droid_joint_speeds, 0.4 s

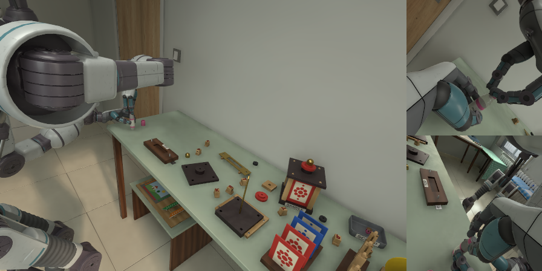R joints 106 -6 -99 60 -67 108 43, 639 184 126, 0 -1 -100, -90 -43 1, 3, tips 21 46 152, 35 75 155, 8 63 152. L joints 17 14 10 105 85 -53 15, 637 189 58, 16 -97 -18, -99 -17 1, 20, tips 21 -37 153, 32 -77 154, 10 -78 155. Torso joints 482. Base. Camera -214 -753 649, 78 41 -47, 51 -86 10

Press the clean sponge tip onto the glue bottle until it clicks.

[0.00, 0.00, 0.00, 0.01, 0.00, 0.00, -0.03, 0.93, -0.001, -0.014, 0.002, 0.001, 0.012, 0.002, -0.001, 0.010, 0.002, 0.00, 0.00, 0.00, 0.00, 0.00, 0.00, 0.00, 0.95, 0.000, 0.000, 0.000, 0.000, 0.000, 0.000, 0.000, 0.000, 0.000, 0.000, 0.000, 0.000, 0.000]
